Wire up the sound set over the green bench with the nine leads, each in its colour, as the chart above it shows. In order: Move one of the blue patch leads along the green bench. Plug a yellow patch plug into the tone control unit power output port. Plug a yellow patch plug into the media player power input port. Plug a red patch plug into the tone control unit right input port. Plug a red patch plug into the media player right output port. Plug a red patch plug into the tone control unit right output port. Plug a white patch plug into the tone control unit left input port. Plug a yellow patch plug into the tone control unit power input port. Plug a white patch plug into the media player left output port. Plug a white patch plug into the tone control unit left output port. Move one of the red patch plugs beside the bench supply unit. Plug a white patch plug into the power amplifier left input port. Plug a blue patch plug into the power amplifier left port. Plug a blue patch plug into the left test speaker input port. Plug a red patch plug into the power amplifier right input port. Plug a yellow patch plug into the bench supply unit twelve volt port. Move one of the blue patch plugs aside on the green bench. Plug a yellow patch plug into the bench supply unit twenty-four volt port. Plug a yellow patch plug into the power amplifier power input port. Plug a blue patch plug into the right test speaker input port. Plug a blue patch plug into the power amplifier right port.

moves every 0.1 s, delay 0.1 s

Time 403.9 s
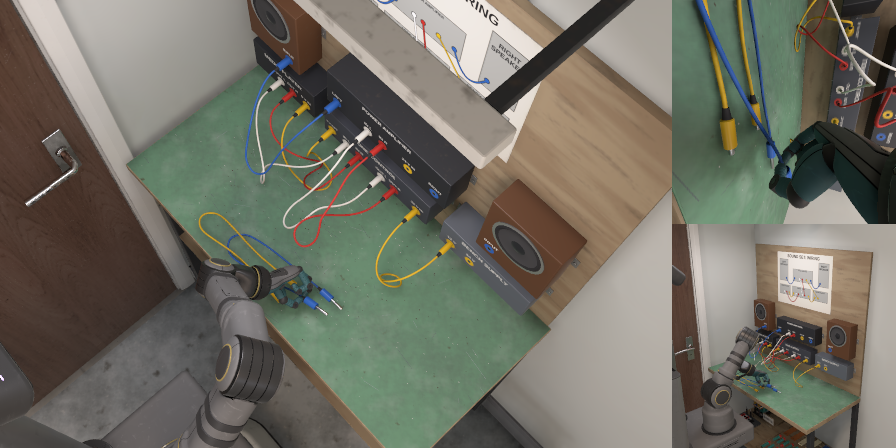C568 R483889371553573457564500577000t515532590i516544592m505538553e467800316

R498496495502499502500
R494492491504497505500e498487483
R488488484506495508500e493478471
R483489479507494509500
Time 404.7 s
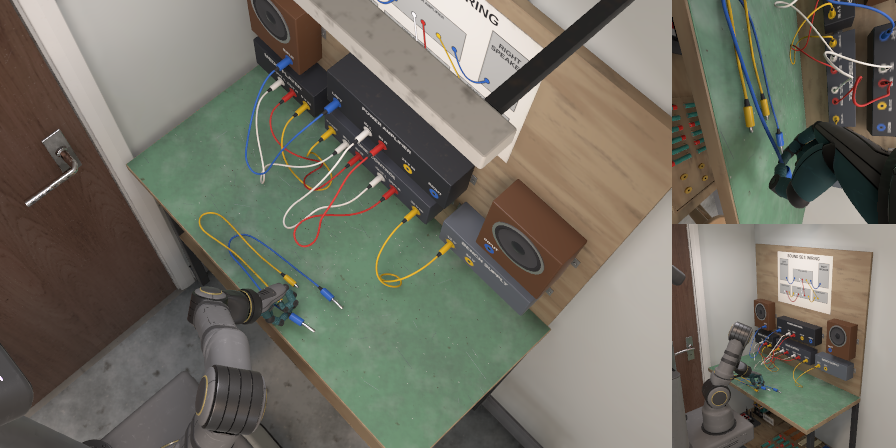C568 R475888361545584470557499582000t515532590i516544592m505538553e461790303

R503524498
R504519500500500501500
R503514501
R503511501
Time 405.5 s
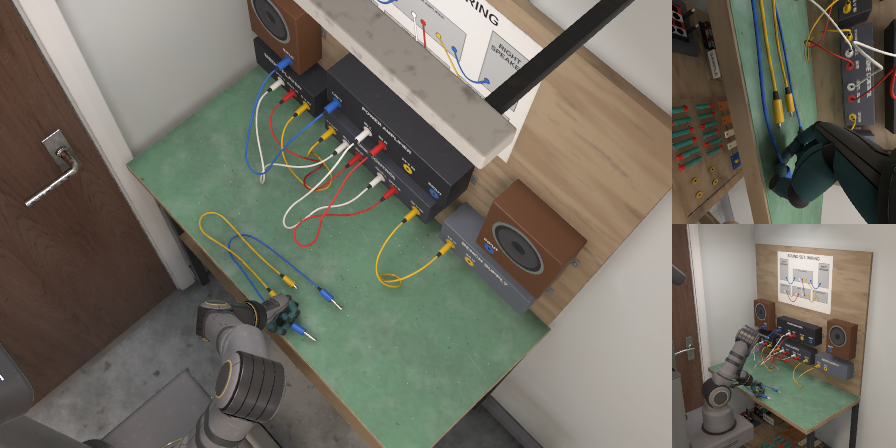C568 R476899361543585471556500583000t515532590i516544592m505538553e467796309

hold
hold
hold
hold
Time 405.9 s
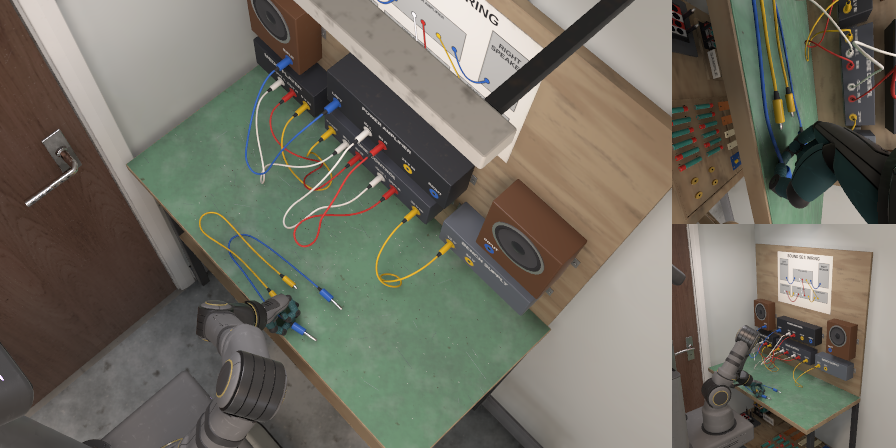C568 R476899361543585471556500583000t515532590i516544592m505538553e468796309

Rt501507497i501493496m500500501
Rt500501498i500500498m500499504
Rt500495500i499508500m500498507
Rt500492501i499510500m500499508
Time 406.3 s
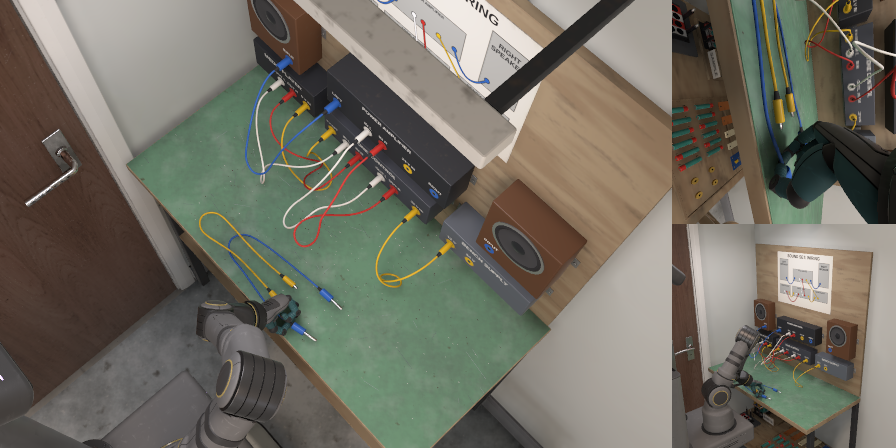C568 R476899361543585471556500583000t515531590i516546591m505537555e468796309

Rt500492501i499510500
Rt500495501i499505500m500501503
Rt500499500i500501500
Rm500500501
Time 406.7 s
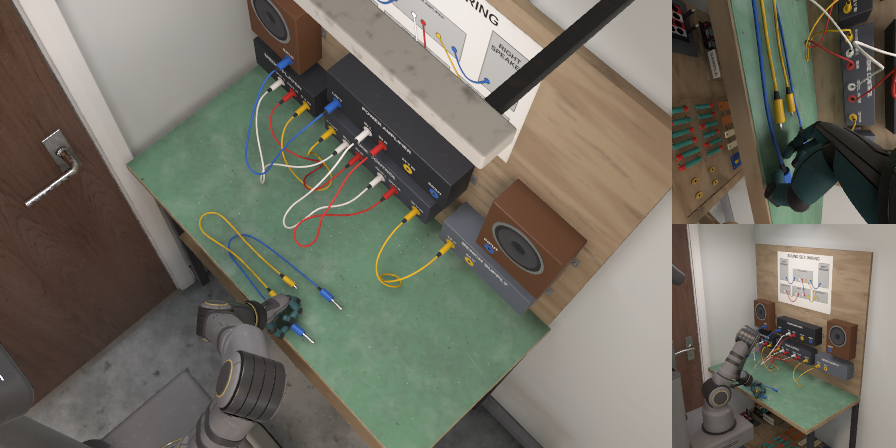C568 R476899361543585471556500583010t515524591i514556591m505537562e468796309

R501496500
R501490500
R501484500
R500480500e490488486
R500481499
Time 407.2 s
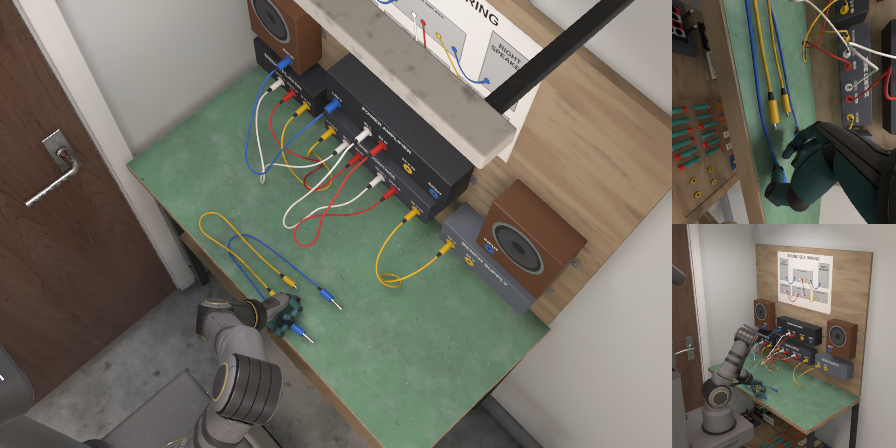C568 R476896361543585471556500583009t515524590i515555591m505536562e466794307

R500485499
R501491499
R501494500
hold
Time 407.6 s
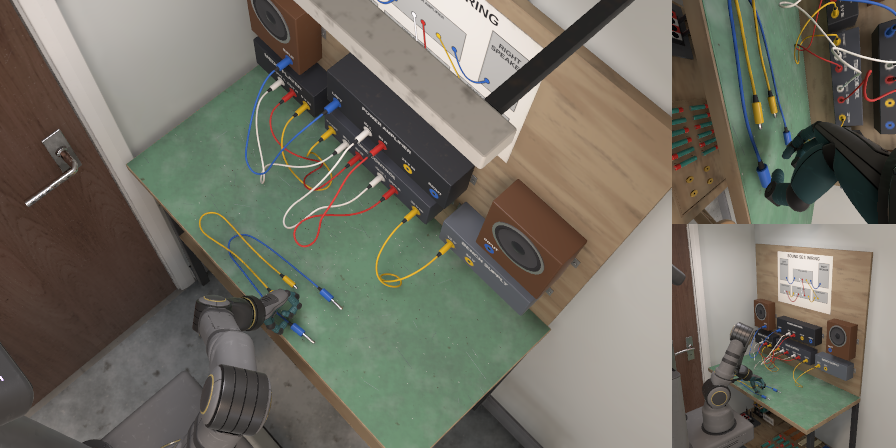C568 R476891361543585471556500583009t515524590i515555591m505536562e463790303

hold
hold
hold
R499496509499503498500
R497493520498506496500
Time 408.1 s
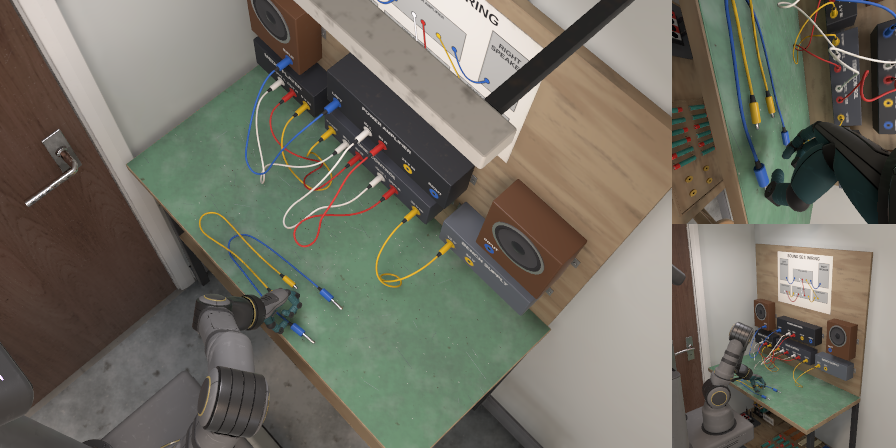C568 R476890361543585471556500583009t515524590i515555591m505536562e462790302

R495489534497509493500
R493487542496511492500
R492486548494513490500
R492488549493514490500
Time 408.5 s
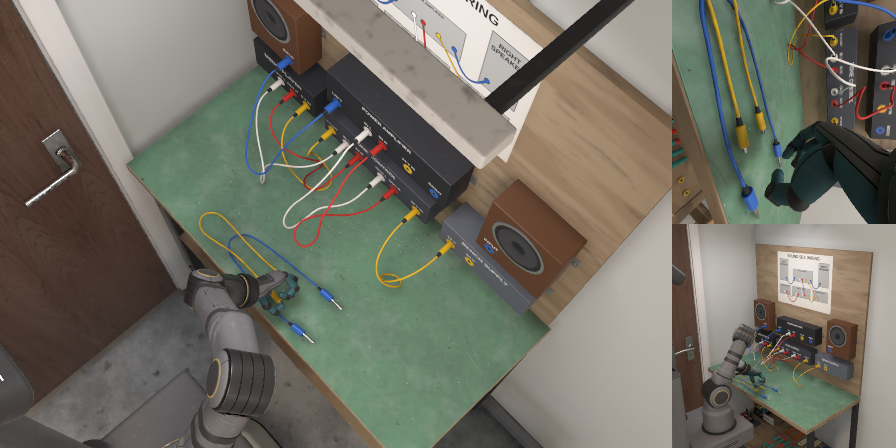C568 R475887368545582466562499578009t515524590i515555591m505536562e464796312

R493498539494512492500
R495509526496508495500
R498516513
R500516505
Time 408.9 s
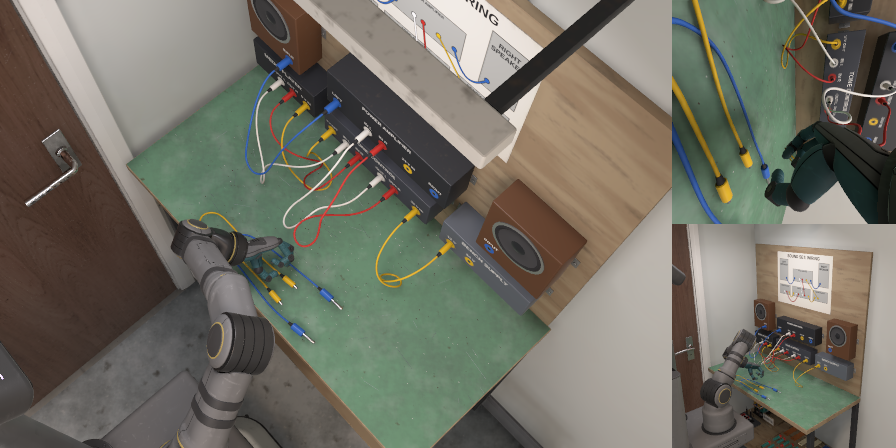C568 R472885384547574451574497567009t515524590i515555591m505536562e462808328

R501511501
R501507500
hold
hold
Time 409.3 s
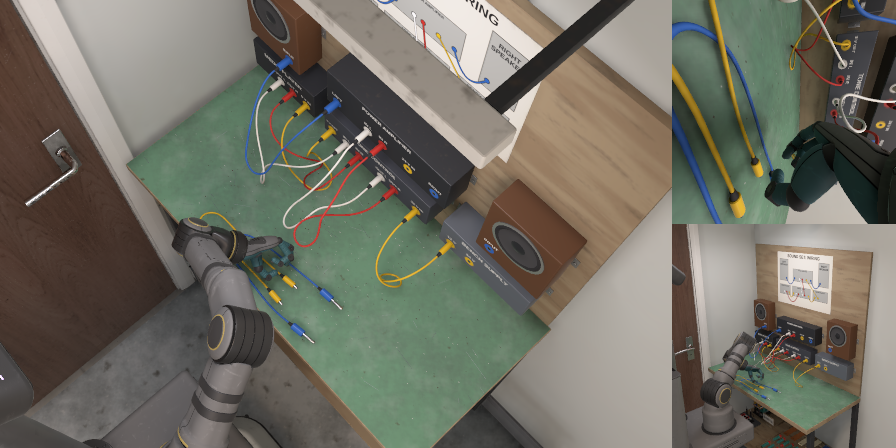C568 R472890386547573450575497566009t515524590i515555591m505536562e461811331

R501500499
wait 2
R500506500
R500513500500501500500
R501516499
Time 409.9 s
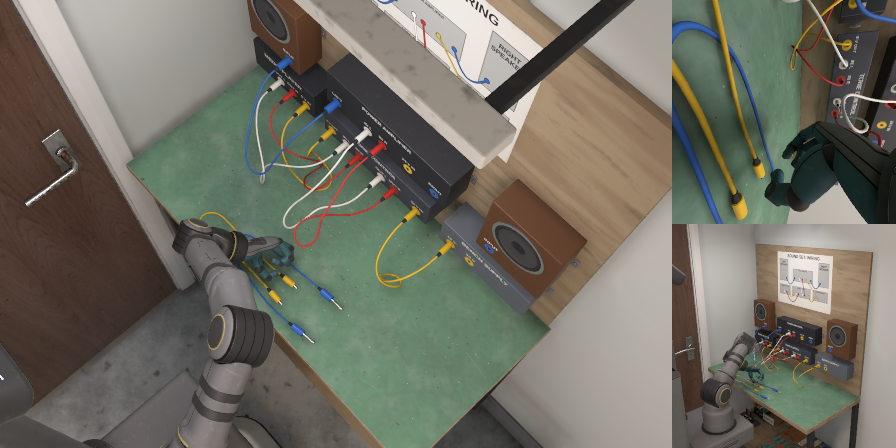C568 R472891386547573451575497566009t515524590i515555591m505536562e461812332

R501515499
R501512499501500500500
R501510499
R502509499e503507502
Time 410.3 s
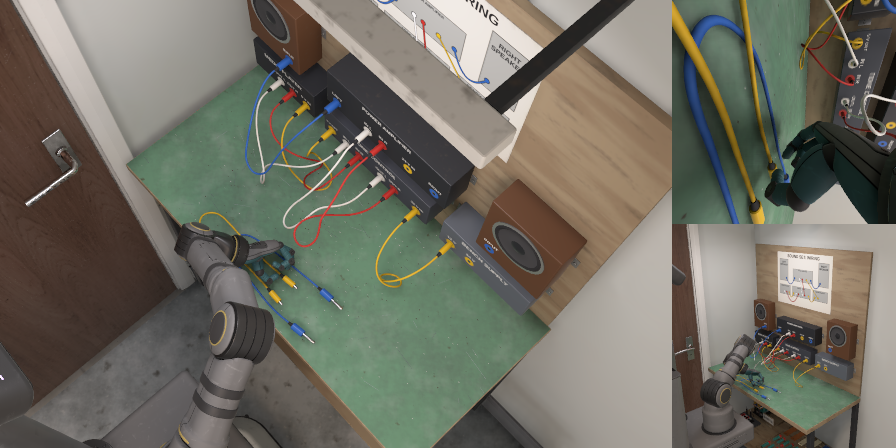C568 R472896386547573450575497566009t515524590i515555591m505536562e461815334

R502507498e503507502
R501505499
R501502499
hold
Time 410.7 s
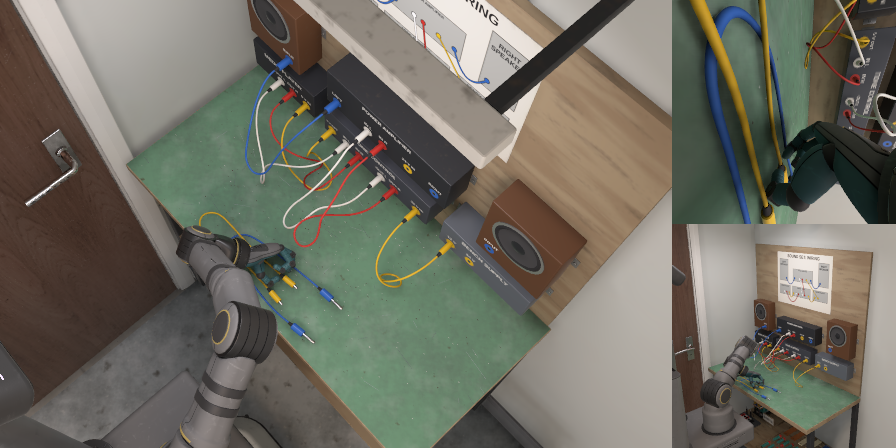C568 R472899386547573451575496566009t514524590i515555591m505536562e462817334

Rt501502500i500497500
Rt501504500i500495500
hold
Ri501495500
Ri501495500
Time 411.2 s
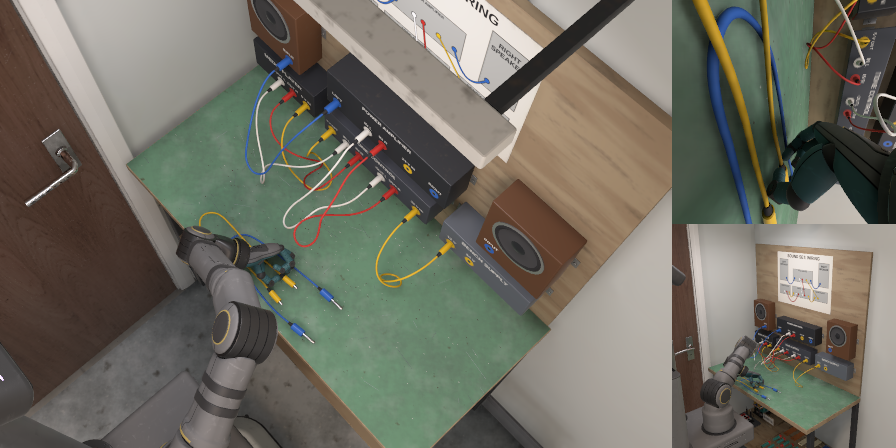C568 R472899386547573451575496566005t514527590i515552592m505536562e462817334

Ri501495500
Rt500502500i500495500
Rt500503501i500495500
Rt500504501i500495500
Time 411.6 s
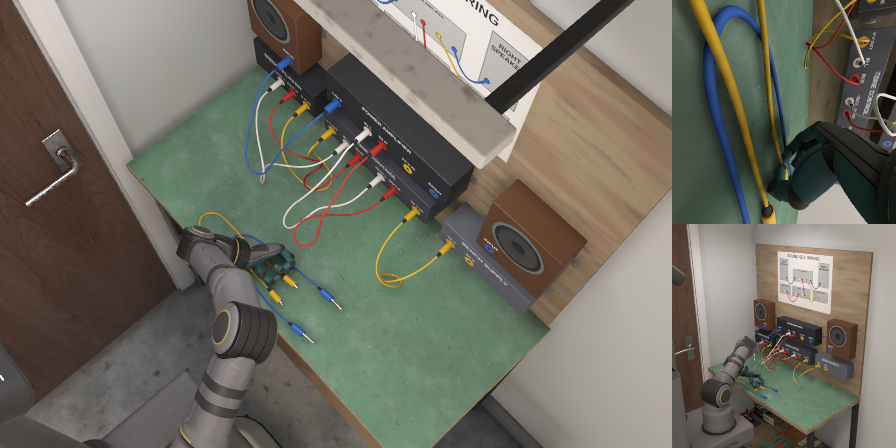C568 R472899386547573451575496566001t515529590i516548592m505536562e462817334

Rt500499500i500499500
Rt501507496i502492495m500500499
Rt502514492i503486491m500500497
R500500499t503518489i504482487
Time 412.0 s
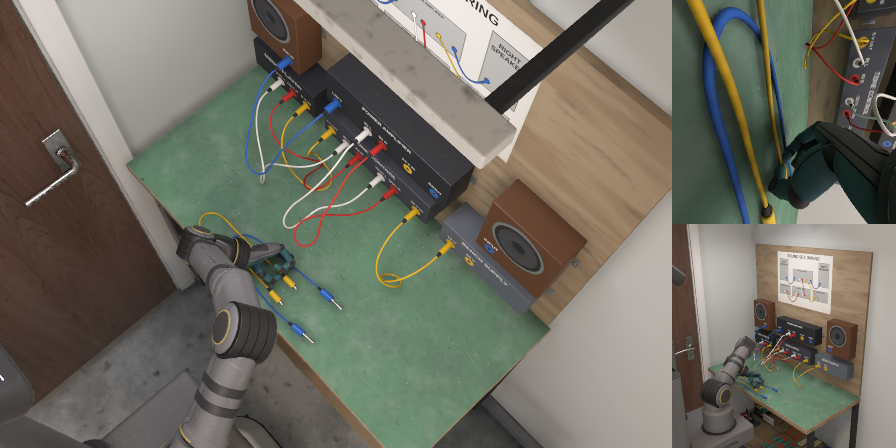C568 R472899386547573451575496566000t514530590i516546592m505536562e462817334

R499497500m500500497
R499492500m500500497
R498485502t503515491i503485489
R497481503t502511494i502489493m500500497
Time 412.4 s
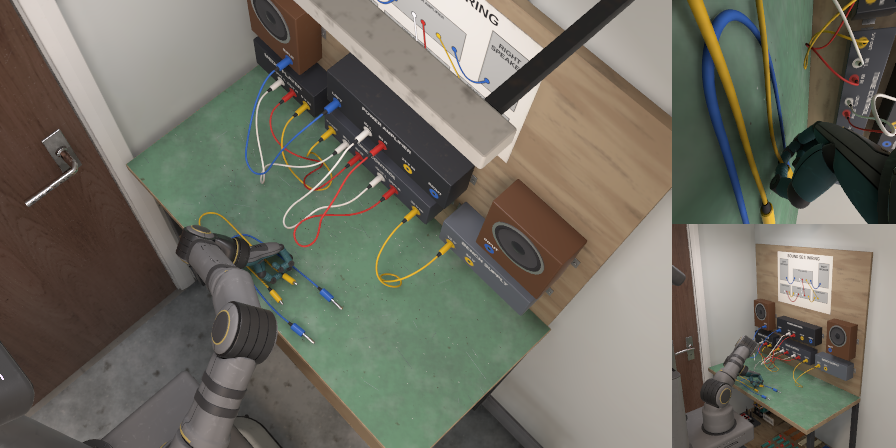C568 R472898386547573451575496566000t514532589i516544591m505537558e462816334

R495478504t502507497i502492496
R495479504m500500497
R497485502
Rt502508496m500500498
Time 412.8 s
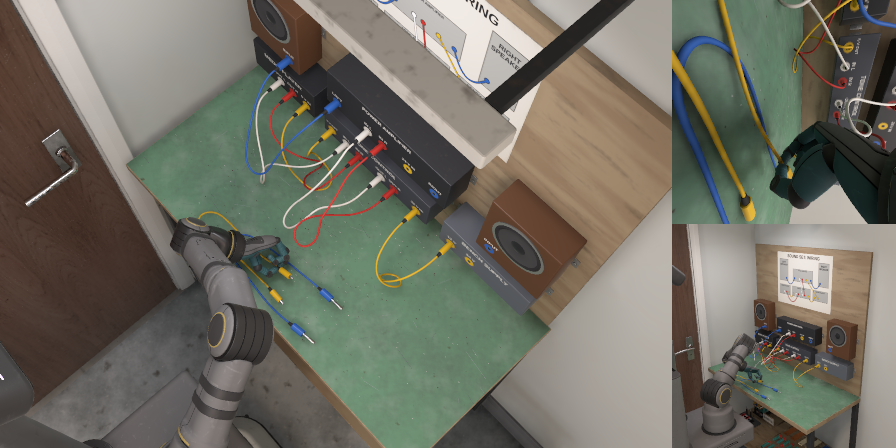C568 R470891387547573451575496566000t514532590i516544592m505537555e461813333

hold
hold
Rm500501499
R502499498
R506497493
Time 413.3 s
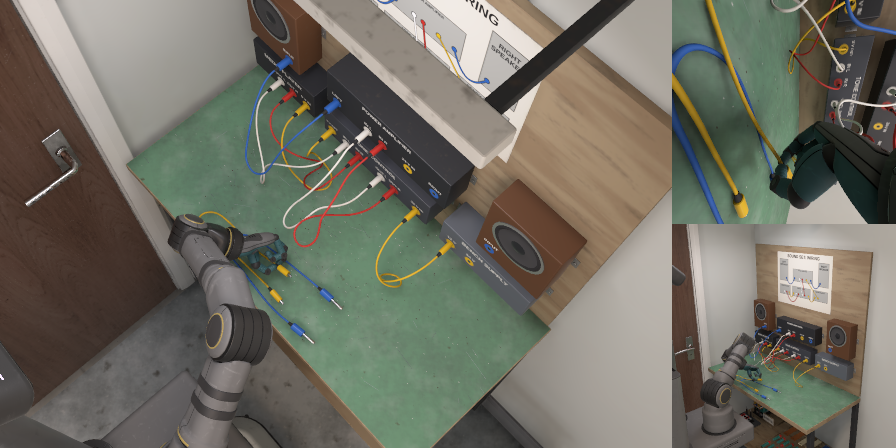C568 R470889388547573451575496566000t514532590i516544592m505537553e460813332

R512495486500499500500
R519492478500497500500
R524490471500496500500
R529489465500495500500
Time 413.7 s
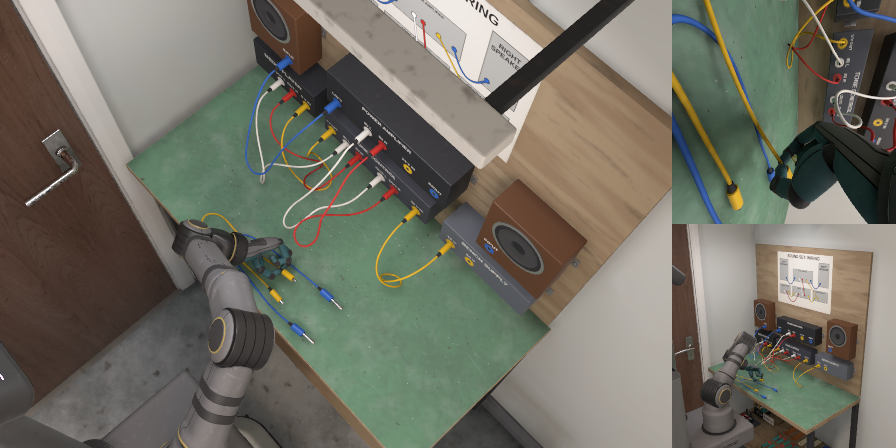C568 R473888384548573451574496567000t514532590i516544592m505538553e462809329

R532488462500494500500e509471461
R533489462500493500500
R532490465499493500500
R527492470499494500500
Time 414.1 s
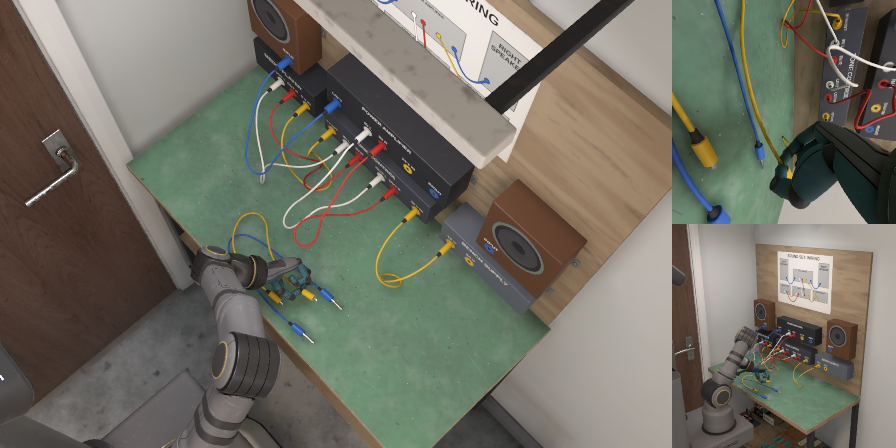C568 R484884372551573456569496572000t514532590i516544592m505538553e465799316

R522493476499495500500
R516495482500496500500
R511497488
R507498493500499500500
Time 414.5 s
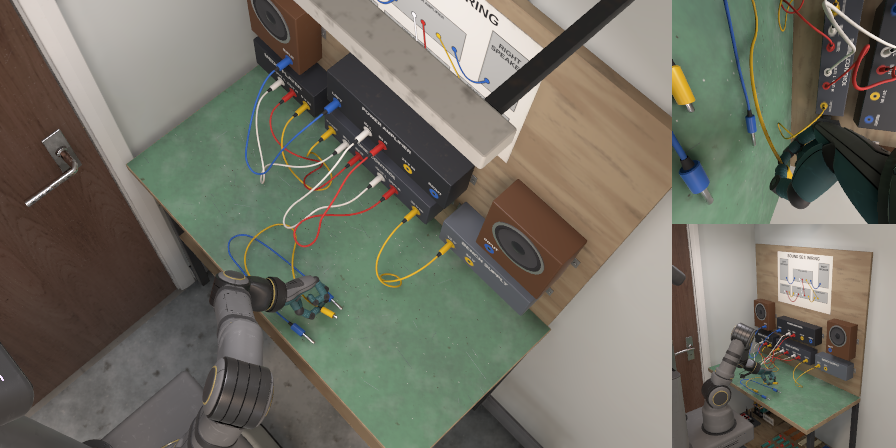C568 R492882362554573459564496577000t514532590i516544592m505538553e463792305

R504499496
hold
hold
hold
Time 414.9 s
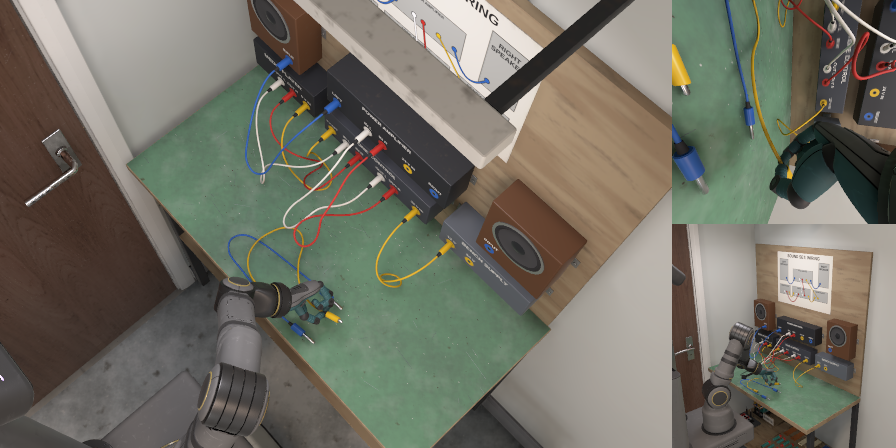C568 R494881361555573459563496578000t514532590i516544592m505538553e462790303

B501499500
B506491500
B514478501
B521465501
B525458501
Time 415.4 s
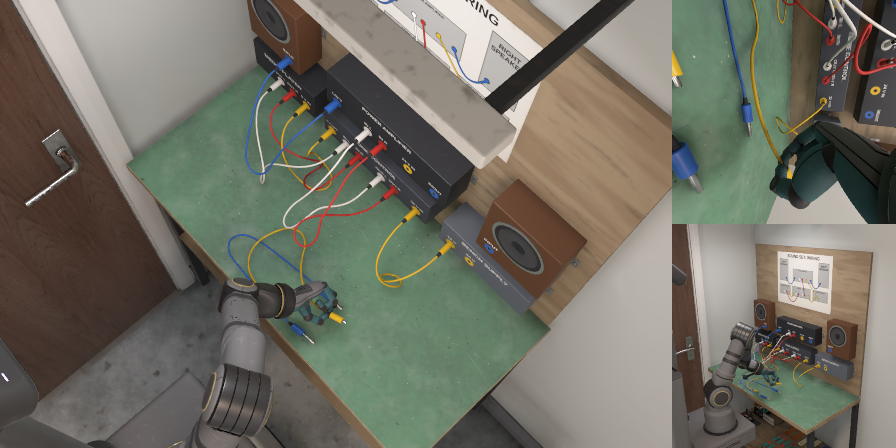C568 R498881360555573459563496578000t514532590i516544592m505538553e467790302

B525459501
R500499500500499500500 B520467501
B512480501
hold
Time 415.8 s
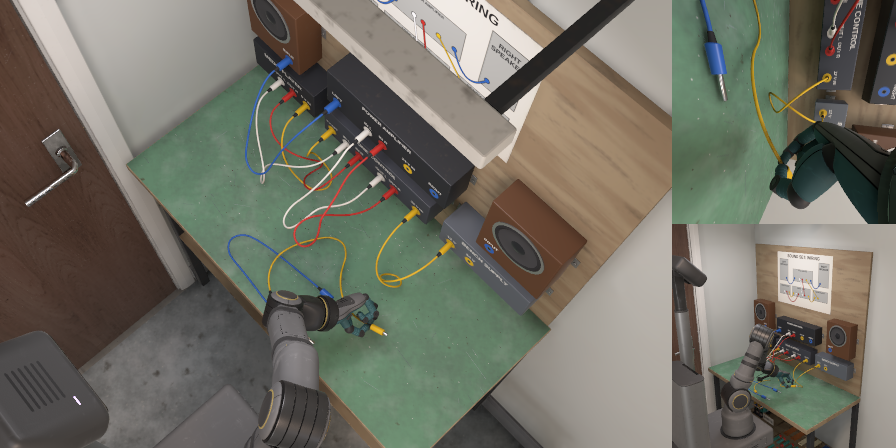C568 R517881354555573459563496578000t514532590i516544592m505538553e484790296

hold
hold
hold
hold
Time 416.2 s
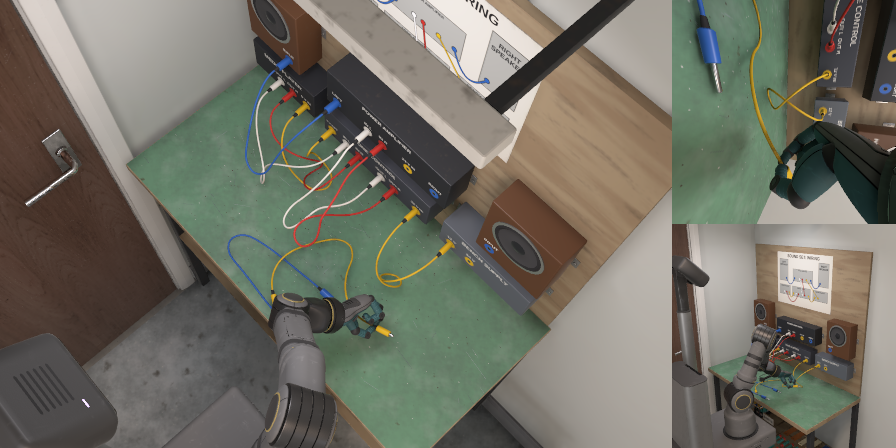C568 R518881354555573460562496578000t514532590i516544592m505538553e486790296

R503499500500497501500
R505498500500494502500
R508496499500490503500
R511495499500487504500
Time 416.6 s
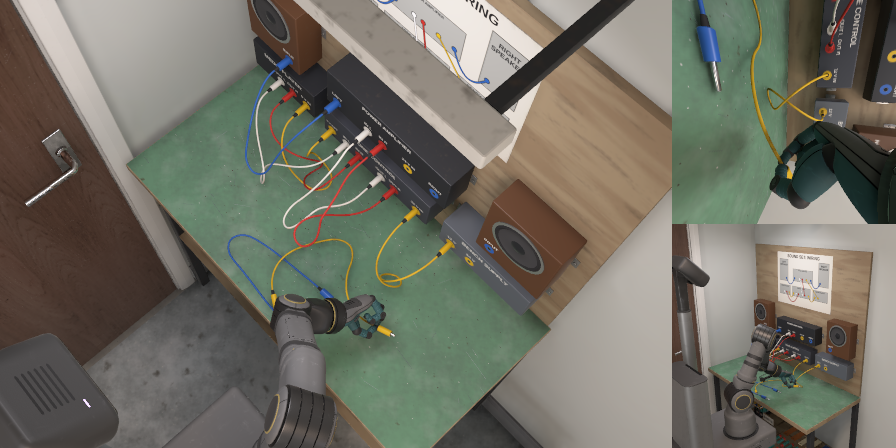C568 R519881354556573461560497580000t514532590i516544592m505538553e486790294

R514494499500483504500
R515493499500481505500
R516493499499479506500
R516493499499479506500
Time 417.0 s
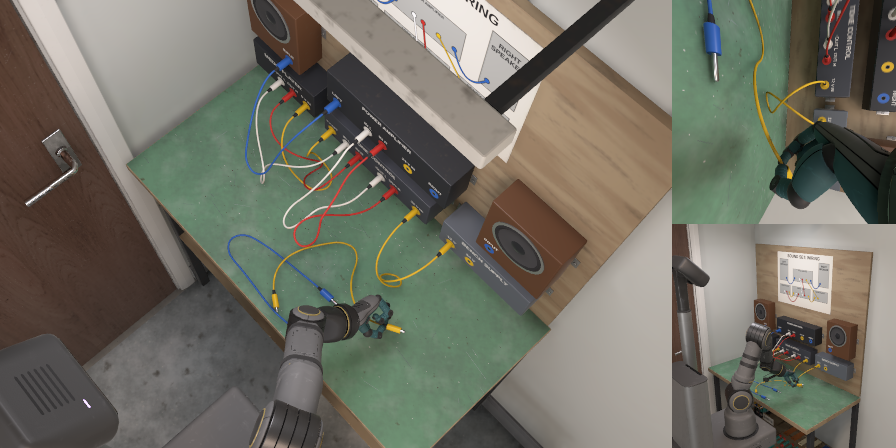C568 R523879354558576472544499590000t514532590i516544592m505538553e480786288

R517493499499479506500t502509495i502491494
R517493500498479506500t502511495i502489493
R517493501497478505500t502510495i502490493
R517493504497478505500t502509495i502491494
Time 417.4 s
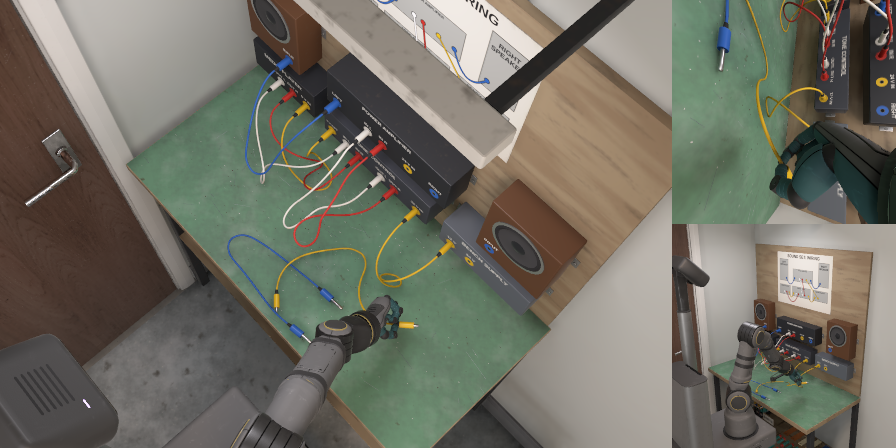C568 R529877354558580485520504598000t514532590i516544592m505538553e474783283

R518493506498479505500t502511495i502489493
R519493508499479506500t502512493i502487491
R519492511500479506500t503514492i503486490
R519493513499478506500t503516491i503485489
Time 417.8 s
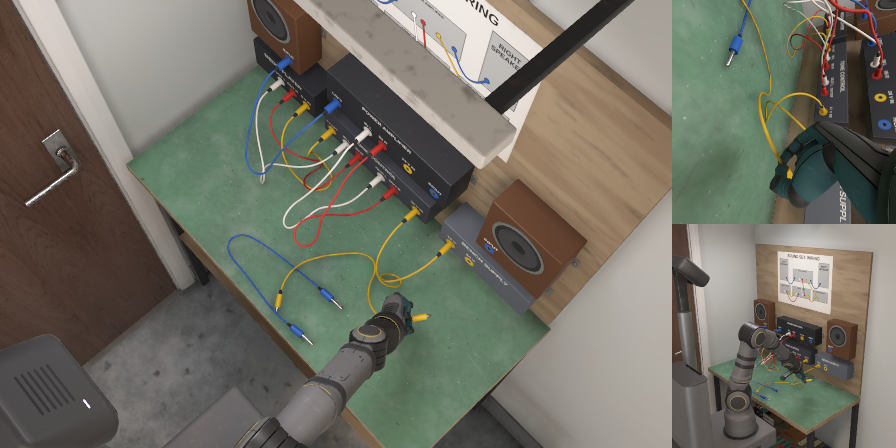C568 R534875356556583496496507600000t514532590i516544592m505538553e476784282

R519493515499479506500t504517489i504483487
R519494516499479506500e527512510
R519493517499479505500
R518494517498479505500
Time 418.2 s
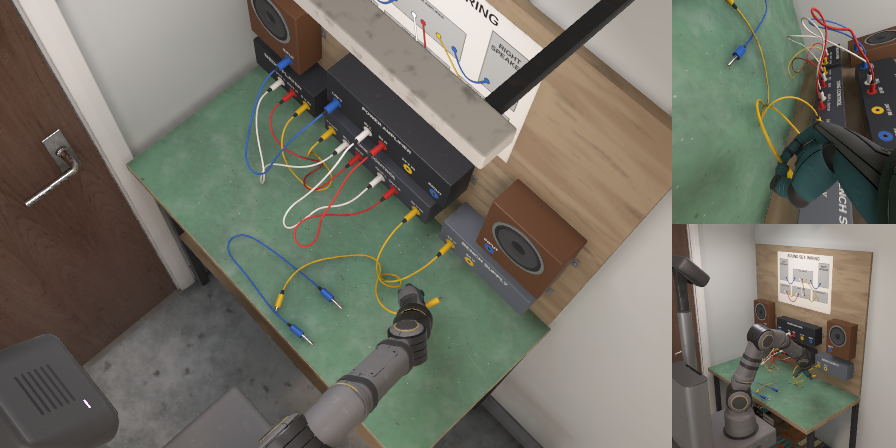C568 R541872362548587511467507594000t514532590i516544592m505538553e485787284

R516495515498481504500
R514496513498485504500
R514498512499490502500
R514499513499494501500
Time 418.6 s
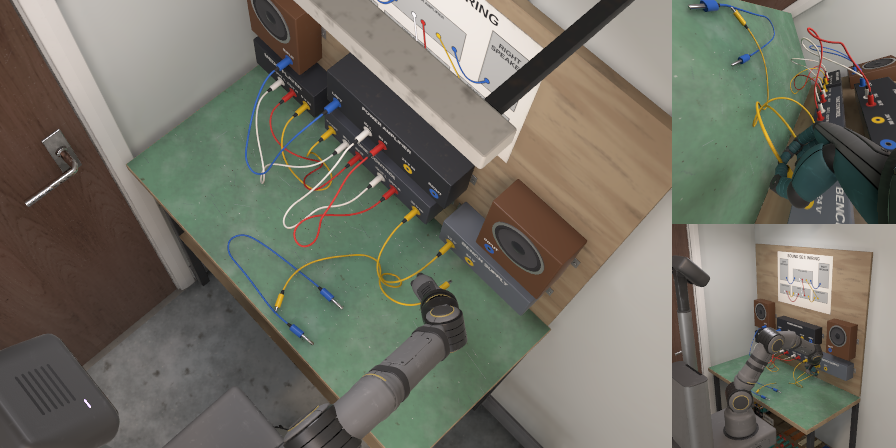C568 R546871367541590518447507585000t514532590i516544592m505538553e494792289

R514500513
R512500511
R509500508t503515491i504485489
Rt502512494i502488492
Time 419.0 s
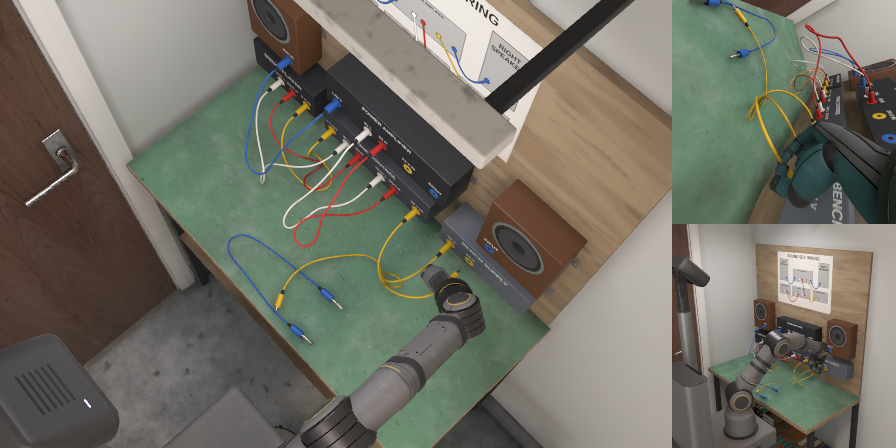C568 R551871372538590520441507580000t514532590i516544592m505538553e499797292

R503499502t502508496i502492495m500501499
hold
hold
hold
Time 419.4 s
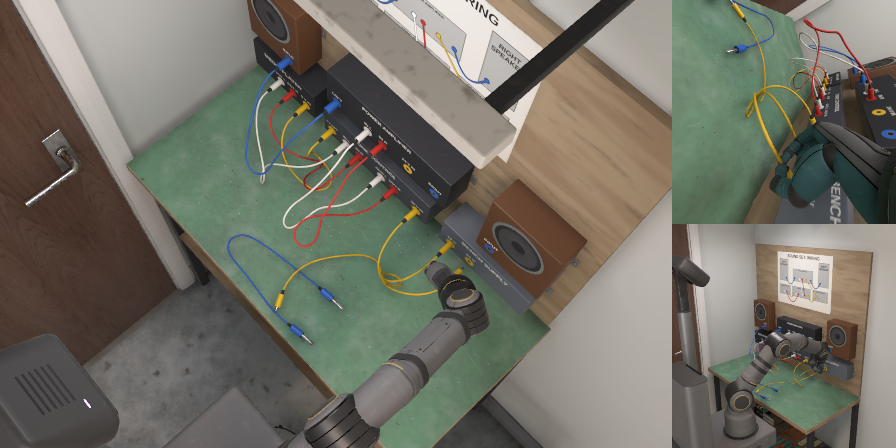C568 R552871374538590520441507580000t514532590i516544592m505538552e500798293

R503500502500499501500
R505500504499498501500
R506500505499497501500
R506499505499497501500
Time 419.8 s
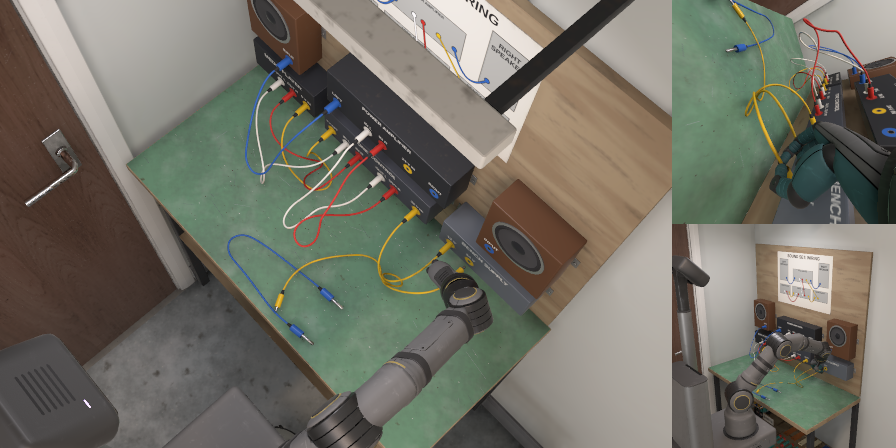C568 R553871375537591520440507579000t514532590i516544592m505539552e501799294

R505499504
R505499504
R504500504
R504499504
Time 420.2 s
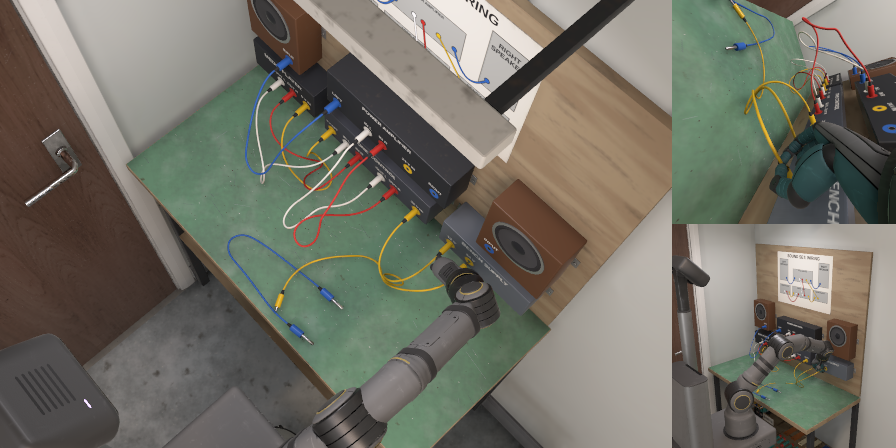C568 R555871376536591520438507578000t514532590i516544592m505539552e503802296

hold
Rt502509496i502490494m500499501
R502500501t502511495i503489493
Rt502513493i503487491
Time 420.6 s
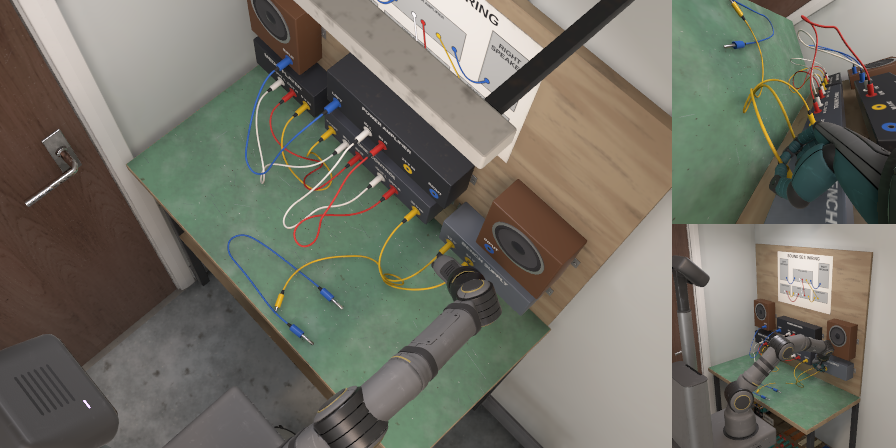C568 R555871377536591520438507578000t514532590i516544592m505538552e504803296

Rt502515492i503486490
Rt503517490i504484488
R503500502t503518489i504483487
R505501503
R506501504
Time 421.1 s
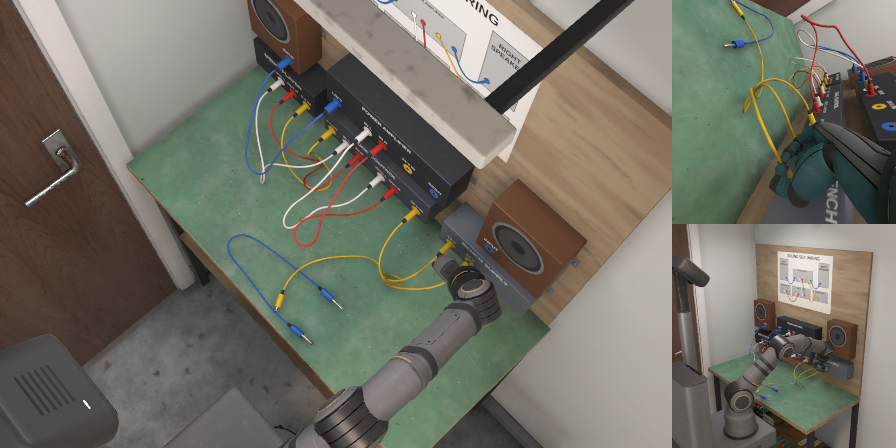C568 R556871377536591520438507578000t514532590i516544592m506538553e504803297

R508501505
R508500506
R509501506
R508501506
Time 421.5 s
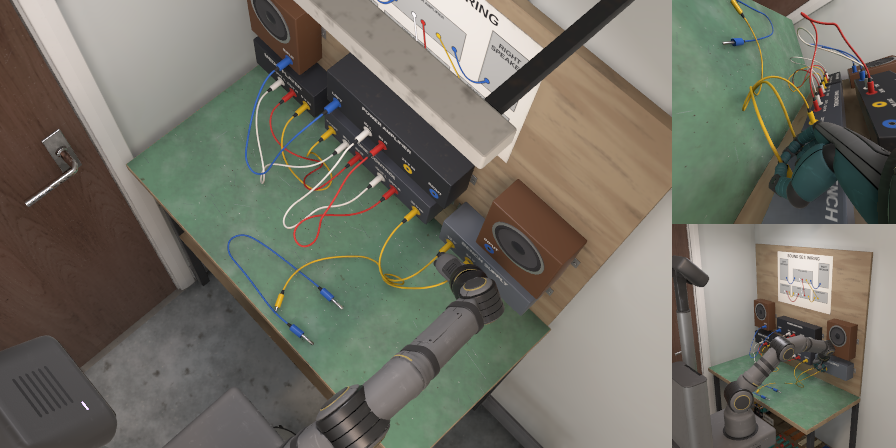C568 R556871378535591520438507578000t515532589i516544591m506538553e505804298

hold
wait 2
R503499501
R501499499
R500499498
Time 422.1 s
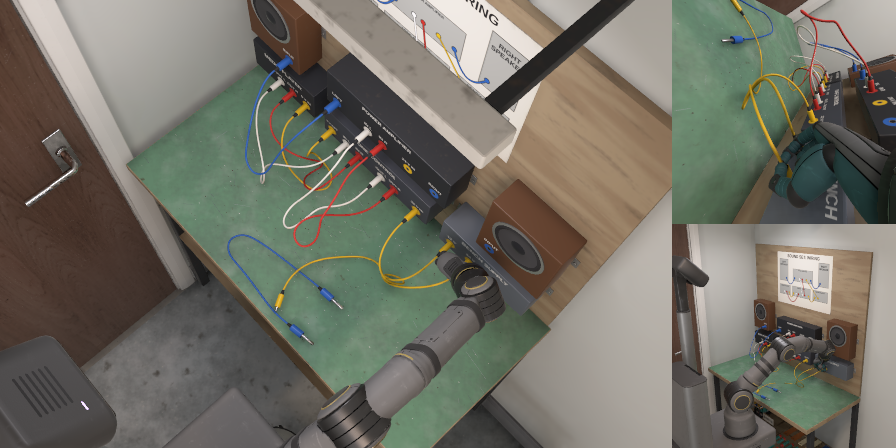C568 R557871379536591520438507578000t515532589i516544591m506538553e505805298

R499499498
R499499498
hold
Rt502513493i503487491
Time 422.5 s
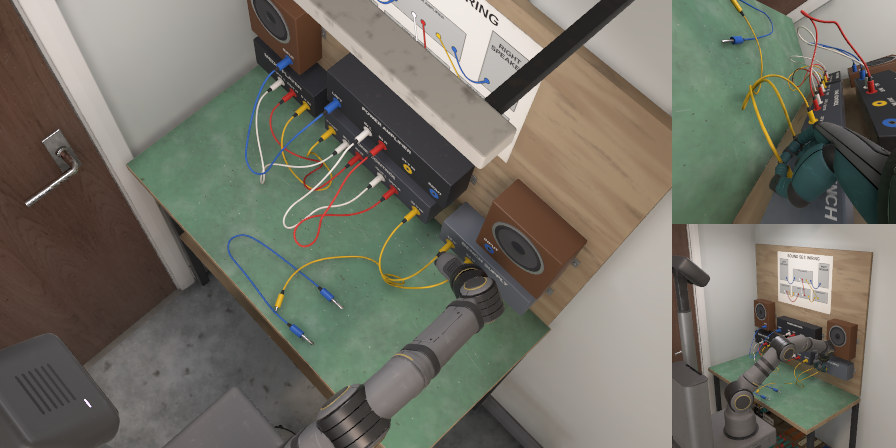C568 R557871378536591520438507578000t514532590i516544592m506538553e504804297

Rt502510495i502489493m500501499
Rt502512493i503488491
Rt502510495i502489493
Rt501506496i501494495m500499502
Rt501498499i500503498m500498506
Rt501493501i499510499m500498509
Rt501492502i499510500
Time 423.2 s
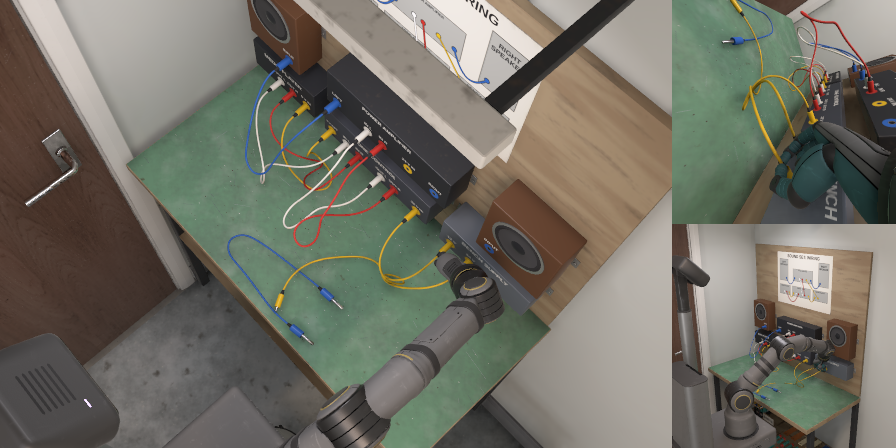C568 R557871378536591520438507578000t514531590i516545592m506537554e504804297

Rt500493501i499509500
Rt500497500i500503500m500501503
Ri500501500
R500498499
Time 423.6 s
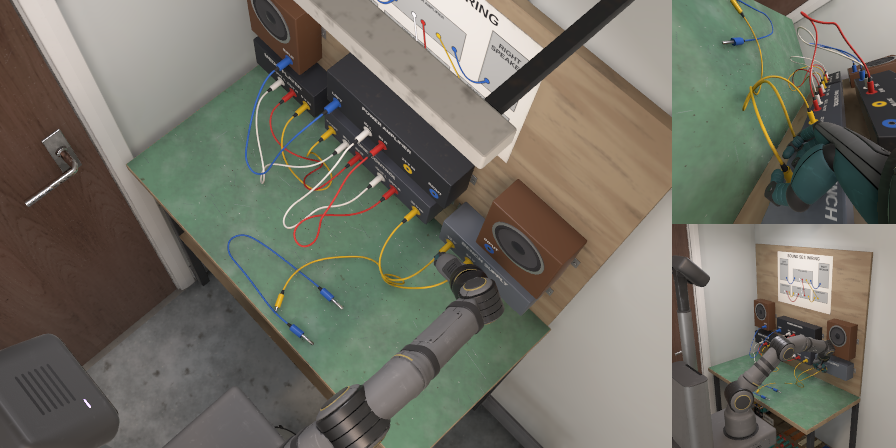C568 R557871378536591520438507578010t515524591i515555591m506537562e504804297

R498490498
R494482495
R486483488501504499500i500499500
R478491479502508498500
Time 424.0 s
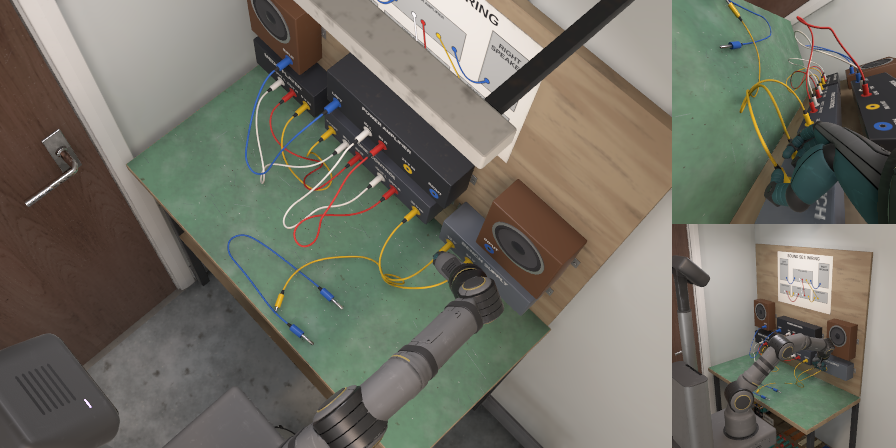C568 R555867377536591520438507578010t515524590i515555591m506537563e503802297

R470502471503513497500
R468509467503517496500
R471511470502520495500
R476510475501521495500
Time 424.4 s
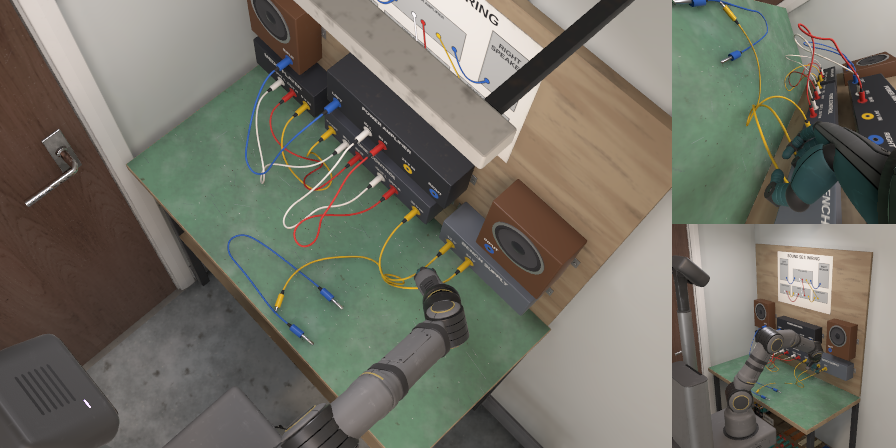C568 R546867367543589517452506588010t515524590i515555591m506537563e492791288

R480508481501521495500
R482507483501521495500
R482507485501521495500
R482508487501521495500
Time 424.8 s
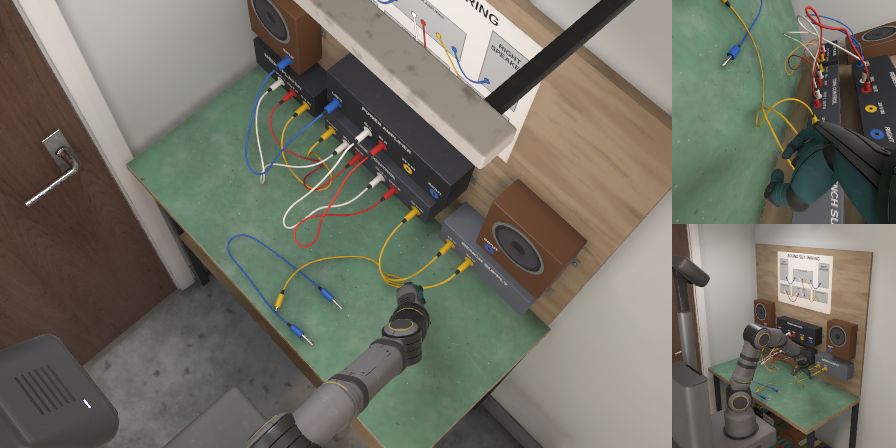C568 R539870360552585506477507597010t515524590i515555591m506537563e480785284

R483507490501520495500
R484506492501519495500e477496504
R485505493501519496500e480497505
R484506495502520496500
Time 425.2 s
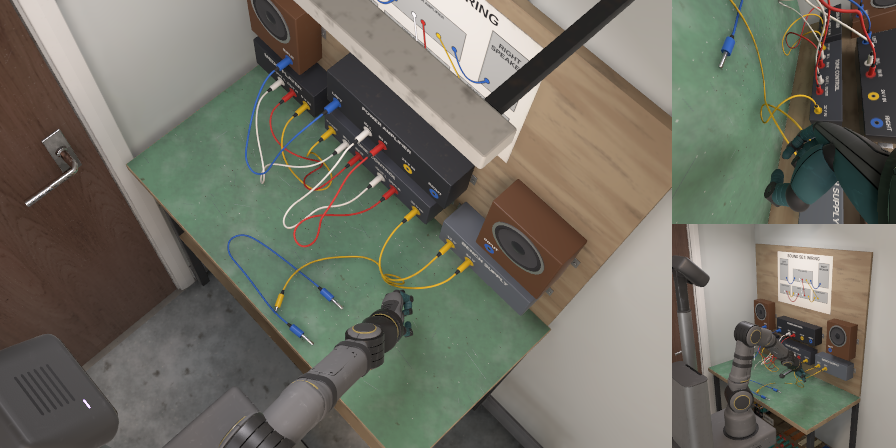C568 R533872356557582494501506600010t515524590i515555591m506537563e471783284

R484507494502521495500
R483507495502521495500
R483506495501521496500
R483506495500522496500
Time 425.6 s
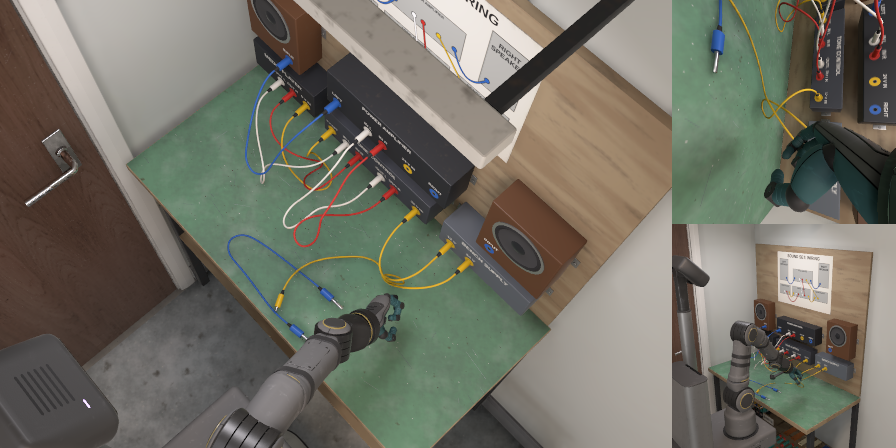C568 R527874354558579482527502596010t515524590i515555591m506537563e467782285

R483506495500522497500
R482505494500522497500
R483504494500522497500
R483505494499522497500
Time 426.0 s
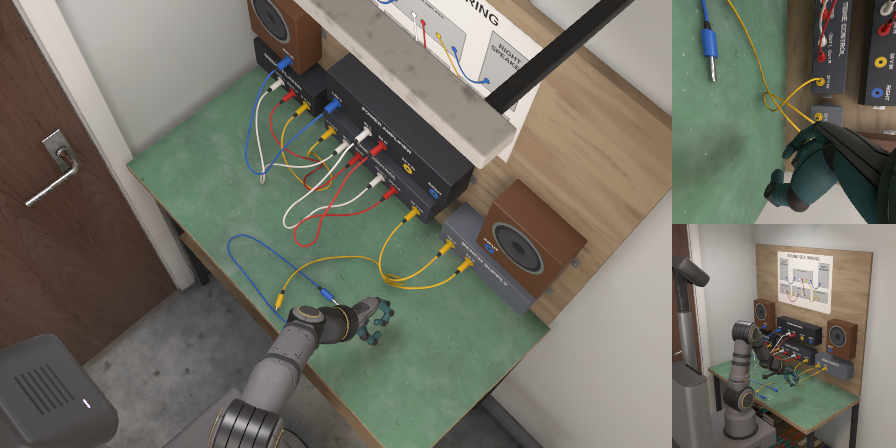C568 R521876351555577467552500586010t515524590i515555591m506537563e468783289

R484505494499520497500
R485504494499518498500
R488503495499515498500
R491502496499513498500
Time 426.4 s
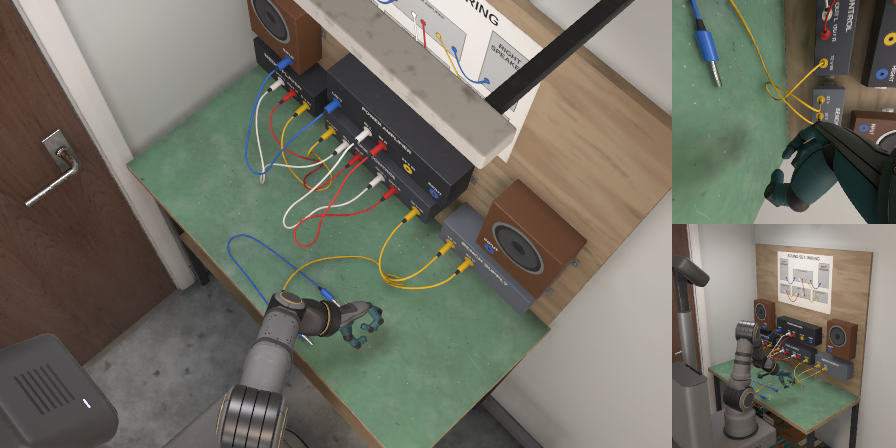C568 R515878348547575454571499571010t515524590i515555591m506537563e470785295

R494502498499509499500
R497501499500506499500
R498501499500503500500
R500500499500502500500
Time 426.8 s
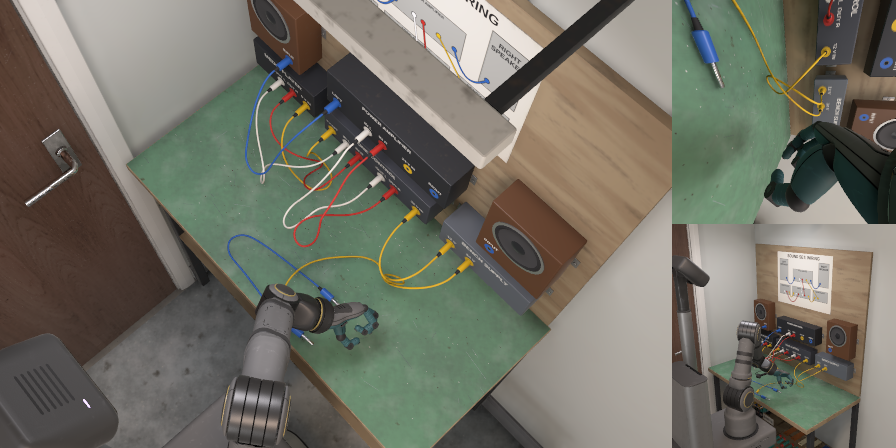C568 R512879348543574449578498563010t515524590i515555591m506537563e471786298

R500500499
hold
hold
B500502500
B500511500
